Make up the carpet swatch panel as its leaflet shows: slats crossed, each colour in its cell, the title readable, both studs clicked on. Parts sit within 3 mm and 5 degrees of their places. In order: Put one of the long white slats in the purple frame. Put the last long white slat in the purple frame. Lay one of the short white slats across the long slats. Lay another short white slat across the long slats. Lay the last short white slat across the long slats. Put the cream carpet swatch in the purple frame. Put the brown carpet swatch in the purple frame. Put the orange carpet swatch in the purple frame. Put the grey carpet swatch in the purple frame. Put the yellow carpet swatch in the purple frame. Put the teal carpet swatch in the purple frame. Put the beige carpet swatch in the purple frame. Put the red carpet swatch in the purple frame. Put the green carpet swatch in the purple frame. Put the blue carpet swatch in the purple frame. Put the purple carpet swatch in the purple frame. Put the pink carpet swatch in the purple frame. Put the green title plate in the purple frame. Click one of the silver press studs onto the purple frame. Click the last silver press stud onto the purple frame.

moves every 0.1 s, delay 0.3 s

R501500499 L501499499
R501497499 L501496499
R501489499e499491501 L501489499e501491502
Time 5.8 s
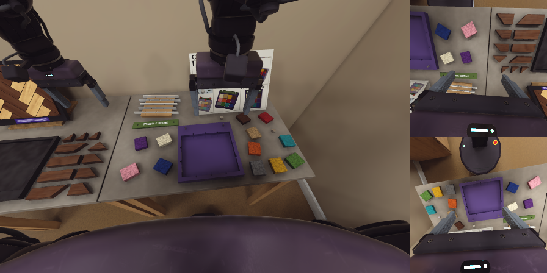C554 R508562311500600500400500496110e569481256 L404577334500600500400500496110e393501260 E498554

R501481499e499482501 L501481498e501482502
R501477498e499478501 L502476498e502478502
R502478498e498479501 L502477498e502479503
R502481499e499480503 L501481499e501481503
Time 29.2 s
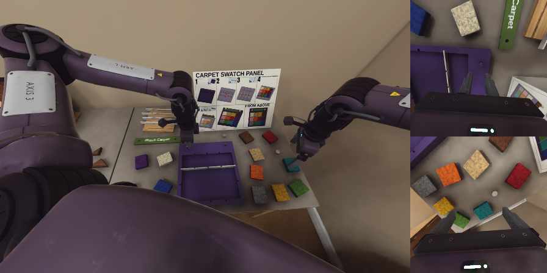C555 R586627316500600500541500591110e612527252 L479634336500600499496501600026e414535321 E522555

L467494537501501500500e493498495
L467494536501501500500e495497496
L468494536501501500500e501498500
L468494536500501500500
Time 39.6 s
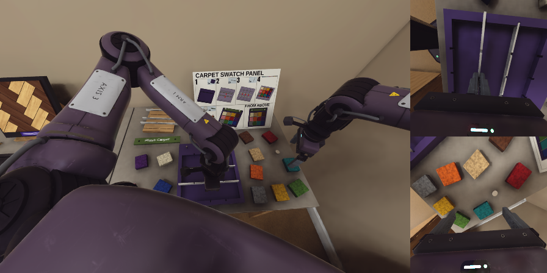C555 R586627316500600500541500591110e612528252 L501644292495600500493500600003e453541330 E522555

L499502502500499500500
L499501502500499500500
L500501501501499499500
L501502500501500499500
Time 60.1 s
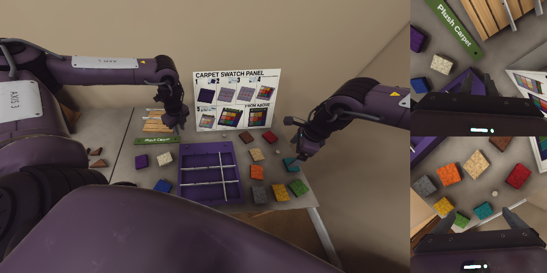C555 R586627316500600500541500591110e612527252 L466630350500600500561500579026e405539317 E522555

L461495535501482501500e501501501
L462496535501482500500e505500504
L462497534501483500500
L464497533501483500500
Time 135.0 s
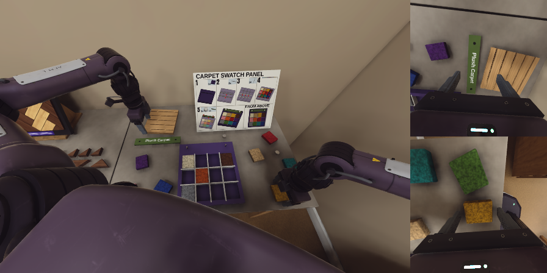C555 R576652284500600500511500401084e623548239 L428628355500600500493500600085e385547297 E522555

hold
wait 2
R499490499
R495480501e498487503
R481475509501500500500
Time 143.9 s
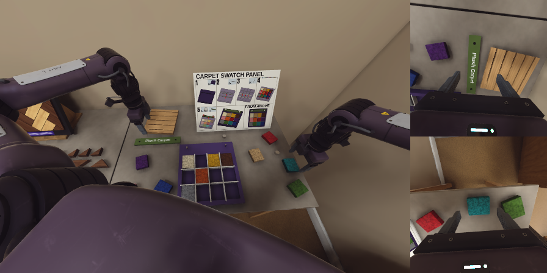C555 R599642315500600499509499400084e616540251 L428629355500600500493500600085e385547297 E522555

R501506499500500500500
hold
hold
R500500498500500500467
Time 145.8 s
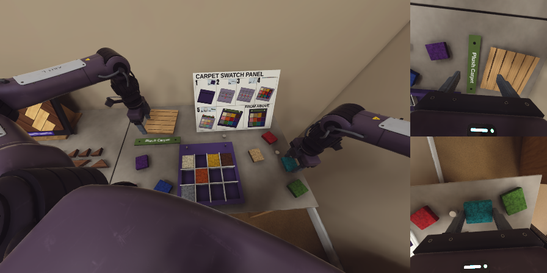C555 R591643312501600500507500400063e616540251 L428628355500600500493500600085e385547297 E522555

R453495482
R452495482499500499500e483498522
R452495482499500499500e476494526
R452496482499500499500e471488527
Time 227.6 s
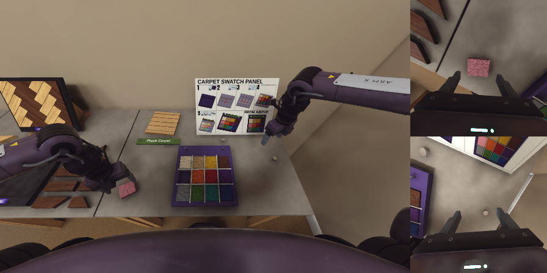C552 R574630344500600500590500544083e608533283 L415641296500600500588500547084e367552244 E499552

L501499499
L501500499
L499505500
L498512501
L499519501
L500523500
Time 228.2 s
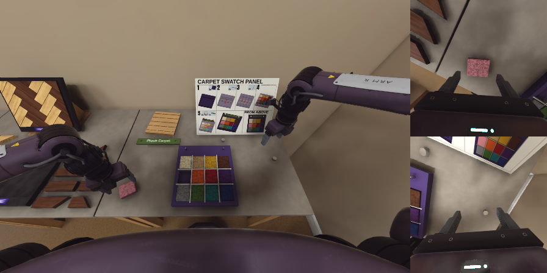C552 R574630344500600500590500544083e608533283 L415642296500600501588500547084e367552244 E499552

L500518499
L500512499
L501506499
hold
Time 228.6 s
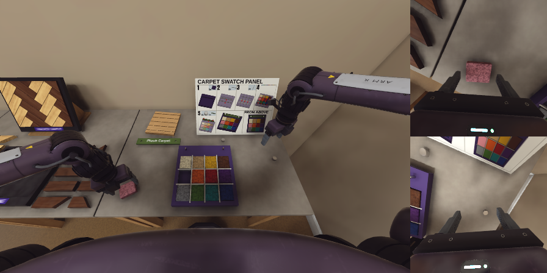C552 R574630344500600500590500544083e608533283 L415650297500600500588500547084e368553247 E499552

L500499499
L500499499500499500468
hold
hold
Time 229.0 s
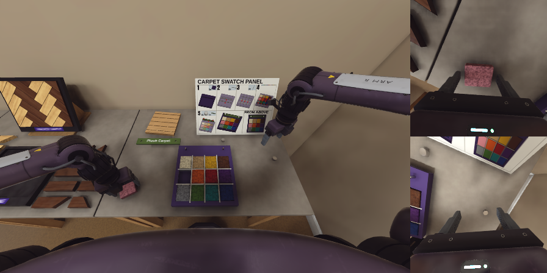C552 R574630344500600500590500544083e608533283 L415653296500600500588500547084e368553248 E499552

hold
hold
hold
hold
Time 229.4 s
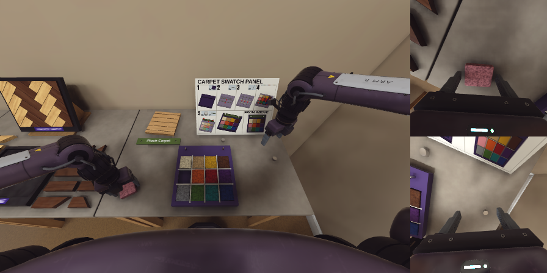C552 R574630344500600500590500544083e608533283 L414653296500600500588500548073e368553248 E499552

hold
hold
hold
L502499500
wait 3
L500490499500499500500
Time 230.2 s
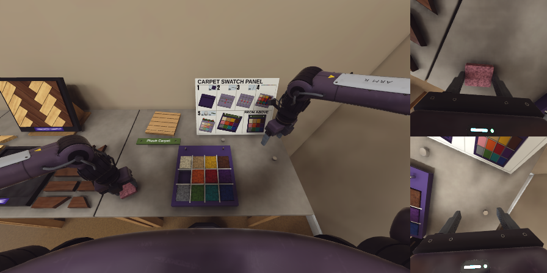C552 R574630344500600500590500544083e608533283 L415653297500600500588500548064e368553248 E499552

L503481499500497500500
L513478501501491500500
L524477504501485500500
L532481506501482500500
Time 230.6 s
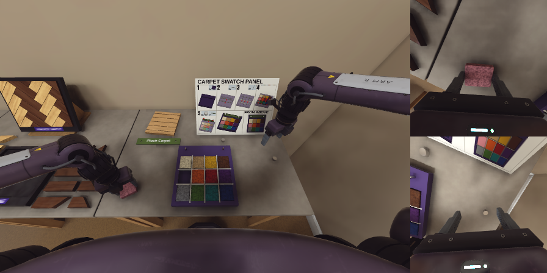C552 R574630344500600500590500544083e608533283 L415651297500600500588500548064e368553248 E499552

L536486507501481500500
L538489507501482500500
L538491507502482500500
L538494507502481500500
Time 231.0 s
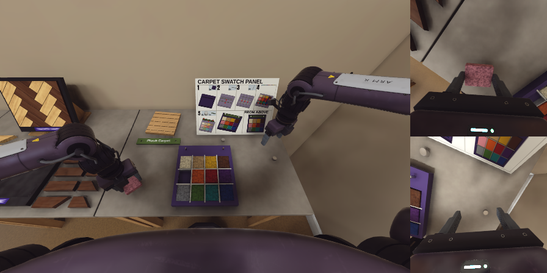C552 R575630344500600500590500544083e609533284 L424642299500600502576498565064e370550255 E499552

L539495507502481500500
L539496507502481500500e533489543
L538496508502481500500e538483540
L538497508502481501500e542487538
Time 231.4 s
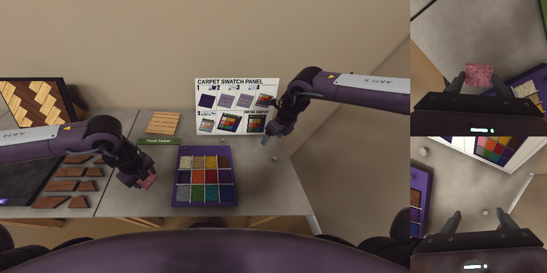C552 R574630344500600500590500544083e608533283 L441638302499600504555497584064e378546273 E499552

L538499507501481501500e544489534
L537501506501482500500e543489528
L534502506502483500500e541497523
L526504504501486500500e530503516
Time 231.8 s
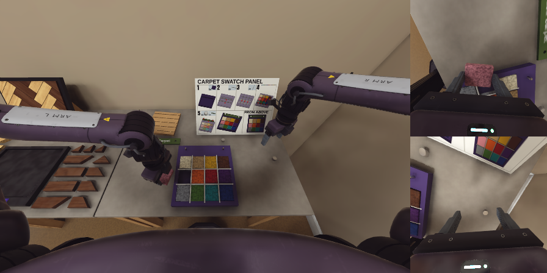C552 R574630344500600500590500544083e608533283 L458637306496600507528495596064e394541291 E499552

L518506502501490500500
L508507501501495500500
L501508500
L499508499
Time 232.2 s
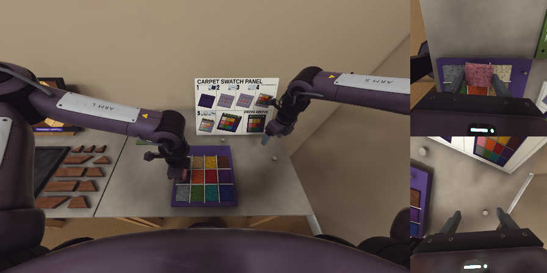C552 R574630344500600500590500544083e608533283 L473638309493600507504493600064e411538301 E499552

L499506499
L499504499
L499503499
hold
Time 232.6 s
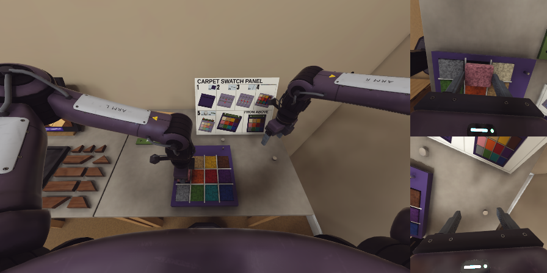C552 R574629344500600500590500544083e608533283 L475642309493599507499493600064e415541303 E499552

hold
hold
hold
hold
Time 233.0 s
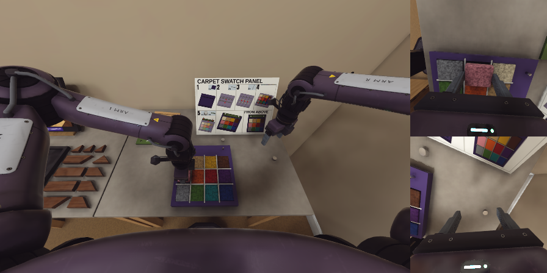C552 R574629344500600500590500544083e608533283 L475643309493599507499493600064e415542303 E499552

L498500499
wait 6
L499501499
L498503499
L498504499
hold
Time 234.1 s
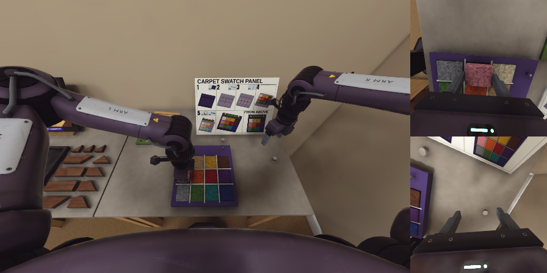C552 R574629344500600500590500544083e608533283 L475643309493599507499493600064e414542303 E499552

L500501499
L502501497
L502501496499500500500
L501502498499500499500
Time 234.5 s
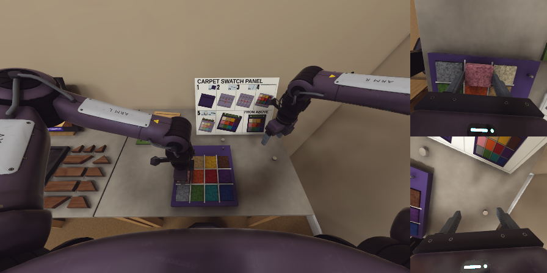C552 R574629344500600500590500544083e608533283 L474645309493599507499493600064e414543303 E499552

L499503499499500498500
L499504500498500497500
L498504500496500496500
L498503500496500495500
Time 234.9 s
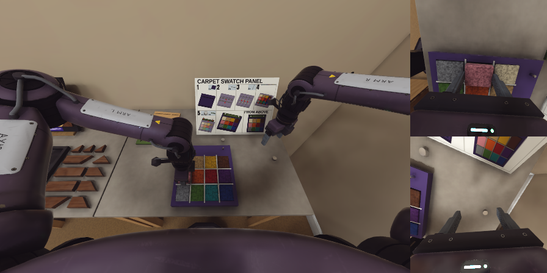C552 R574629344500600500590500544083e608533283 L475646309493600506499494600064e415543304 E499552

L498503500497500496500
hold
hold
hold
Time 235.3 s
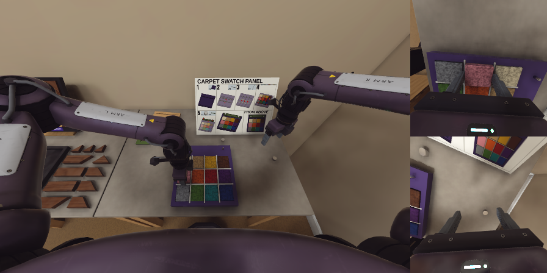C552 R574629344500600500590500544083e608533283 L475648309499600501499499600064e410545302 E499552

hold
L499499499500500500514
L499499499500500500507
hold
hold
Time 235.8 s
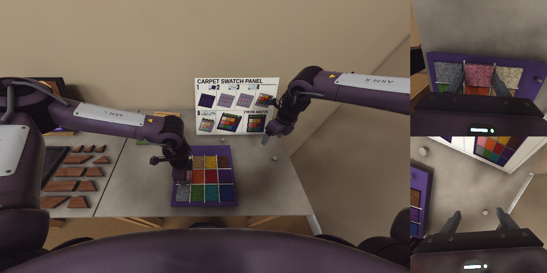C552 R574629344500600500590500544083e608533283 L475648309500600500499500600064e409546302 E499552

hold
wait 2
L499493499
L499485500
L490479508
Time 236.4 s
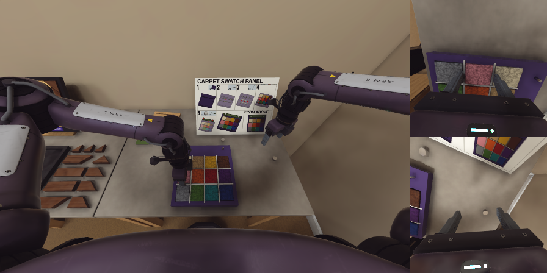C552 R574629344500600500590500544083e608533283 L475648309500600500499500600071e409546302 E499552

L479476517500500500489
L470479525e481486486
L465485529e482489486
L463490531e484493487
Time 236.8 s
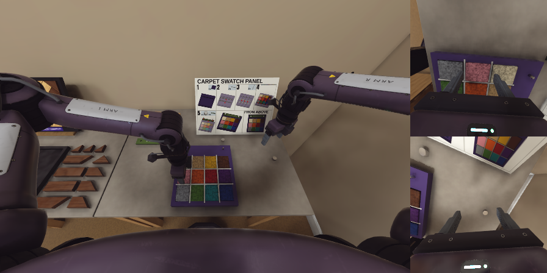C552 R574629344500600500590501544083e608533283 L473642311500600500499500600071e407543300 E499552

L463492532
L463493532
L463495532
L463496532
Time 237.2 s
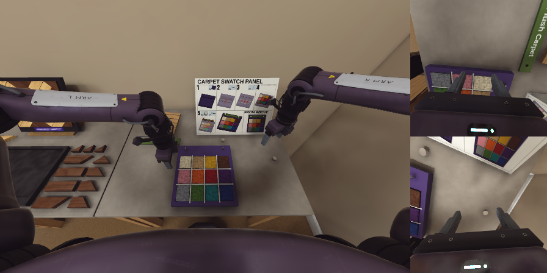C552 R574630344500600500590500544083e608533283 L459636324500600499499501600060e398538293 E499552

L463497532
L462498532
L463499531e506499505
L465500530
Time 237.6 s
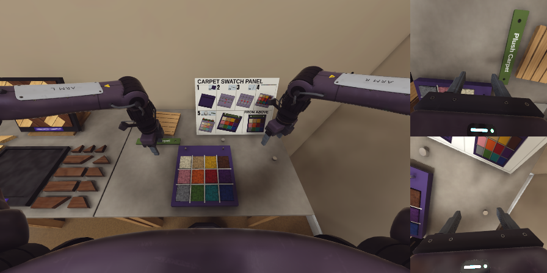C552 R574629344500600500590500544083e608533283 L443633338500600499499501600060e394537290 E499552

L467501530501501500500
L473503523
L480504516
L489507508
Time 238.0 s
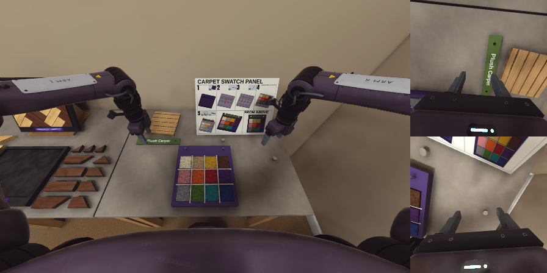C552 R574629344500600500590500544083e609533283 L428633351500600499499501600060e395537291 E499552

L496508502
L500507499
L501506499
L501505499
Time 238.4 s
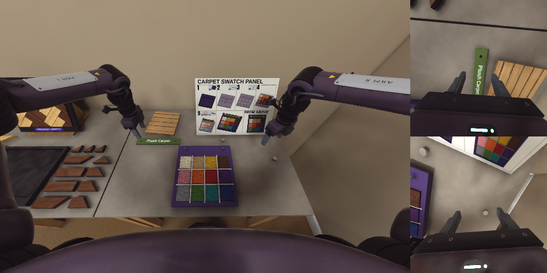C552 R574630344500600500590500544083e609533283 L417636361501600499500501600060e398540293 E499552

L500503499
hold
L500500498
hold
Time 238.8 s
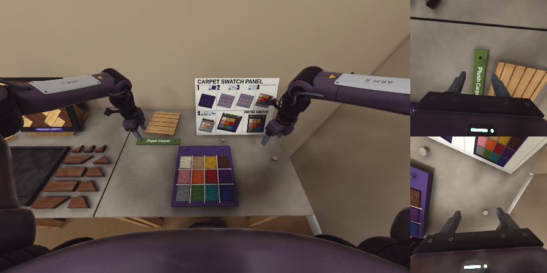C552 R574630344500600500590500544083e609533283 L417639361500600500500500600060e398541294 E499552

hold
hold
hold
hold
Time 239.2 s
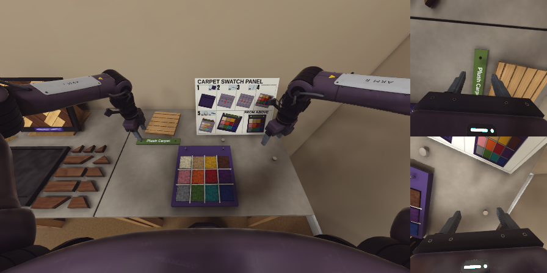C552 R574630344500600500590500544083e609533283 L417639361500600500500500600060e398541294 E499552

L501499498
hold
L500499499
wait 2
L505508499
L509518500
L511528501
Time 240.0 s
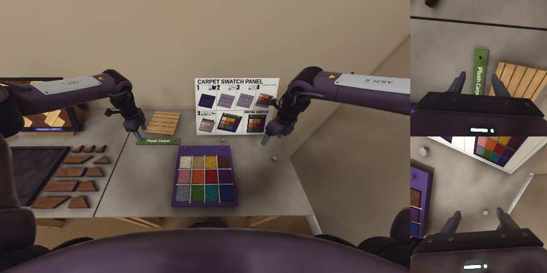C552 R574630344500600500590500544083e609533283 L417639361500600500500500600060e398541294 E499552

L510533502500499501500
L506528500
L501519499501500500500
L499509499
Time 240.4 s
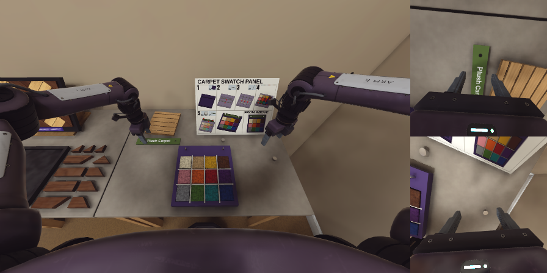C552 R574630344500600500590500544083e608533283 L421649362500600499500501600060e401546296 E499552

hold
hold
L500499498500500500468
hold
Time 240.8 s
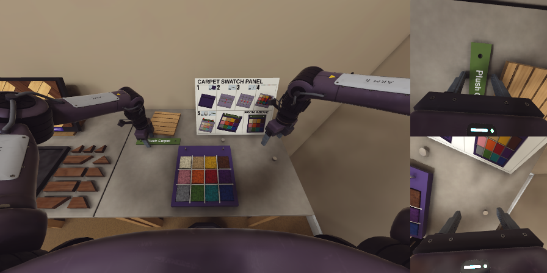C552 R574630343500600500590500544083e609533282 L422656362499600500499500600060e403551298 E499552

L500499499
hold
hold
hold
hold
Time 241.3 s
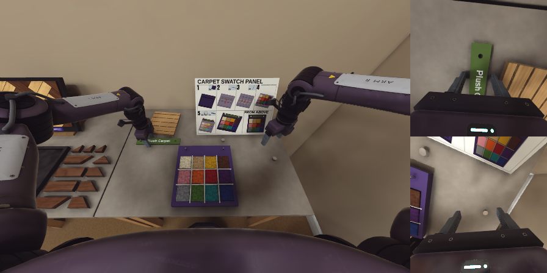C552 R574630344500600500590500544083e608533283 L422656362500600500499500600051e403551298 E499552

hold
L501490498
L504481497
L515474493
L529473487
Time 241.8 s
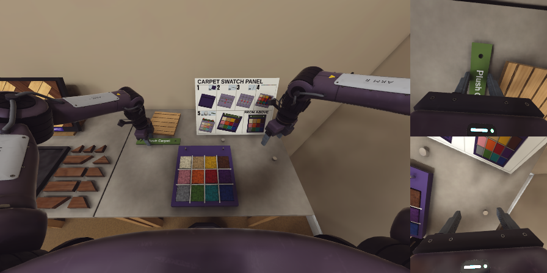C552 R574630344500600500590500544083e609533283 L422656362500600500499500600039e403551298 E499552

L539476483
L544482481
L546487480
L546489481
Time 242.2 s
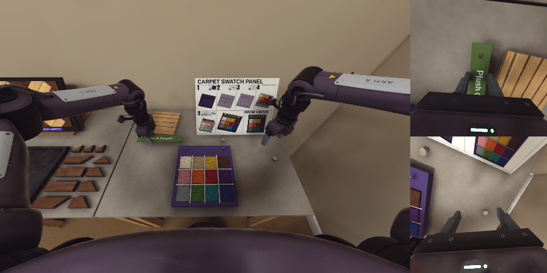C552 R574630343500600500590500544083e609533283 L429646359500600500499500600039e401546297 E499552

L546491480
L546492480
L547494480e527494512
L547496480e531490512
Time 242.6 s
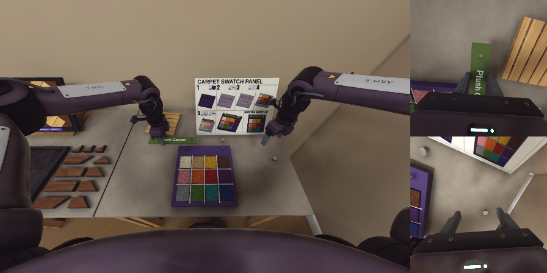C552 R574630344500600500590500544083e608533283 L449640351499600500499500600039e404544298 E499552

L545497481500499500500e531495511
L541499482
L532502485
L522505489
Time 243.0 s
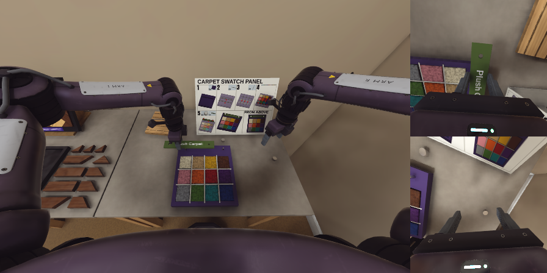C552 R574630344500600500590500544083e608533283 L470638343499600500499500600039e414541303 E499552

L511507494
L502508498
L499508499
L499506499
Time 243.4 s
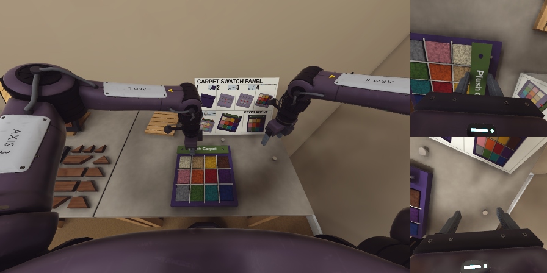C552 R574629344500600500590500544083e608533283 L485639337499600500498500600039e424542306 E499552

L499504499
L499502499
hold
hold
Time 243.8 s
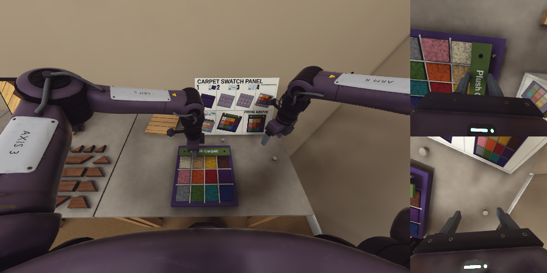C552 R574629344500600500590500544083e608533283 L486642336499600500498500600039e425544307 E499552

hold
hold
hold
L498499499
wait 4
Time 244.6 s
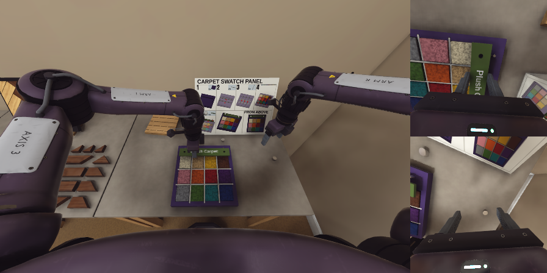C552 R574629344500600500590500544083e608533283 L485643337499600500498500600039e425545307 E499552

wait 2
L499499500
L499499502
L499500504
L499500505
L499500505
L499499504
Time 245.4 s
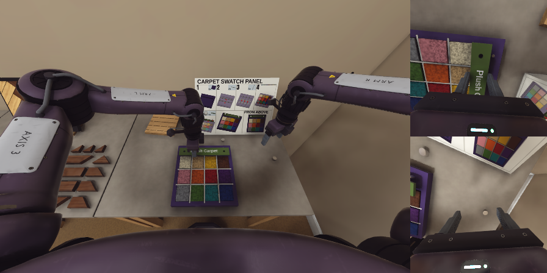C552 R574629344500600500590500544083e608533283 L485643338499600500499500600039e425545307 E499552

L500499504
L500499504
L499500504
L499500505500500499500
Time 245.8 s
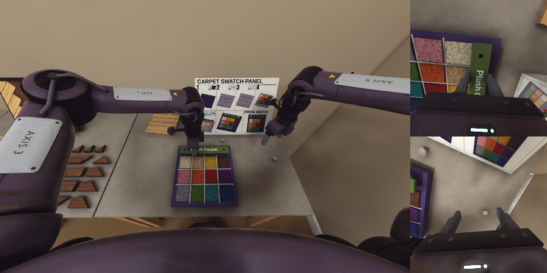C552 R574629344500600500590500544083e608533283 L485643340499600500498500600039e426545307 E499552

L499500504
L499500504
L499500504
L499501502
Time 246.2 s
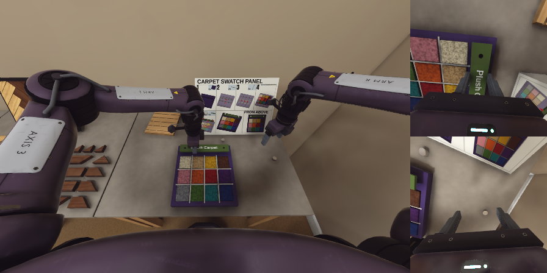C552 R574629344500600500590500544083e608533283 L485644343500600500499500600039e427545307 E499552

L499502501
L499502500
L499501499
L499502498
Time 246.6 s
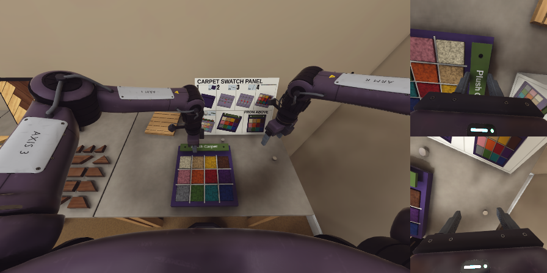C552 R574629344500600500590500544083e608533283 L485644344500600500499500600039e428546307 E499552

L499503498
L499503499
L499504499
L500505499
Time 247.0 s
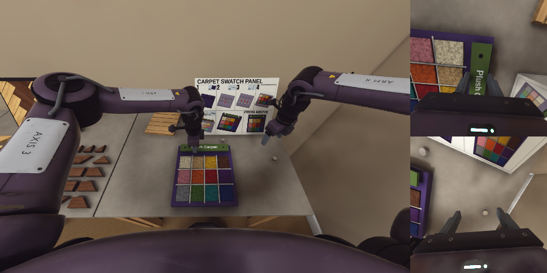C552 R574629344500600500590500544083e608533283 L485646344499600500499500600039e428547308 E499552

L500505499
L499504499
L499503499
hold
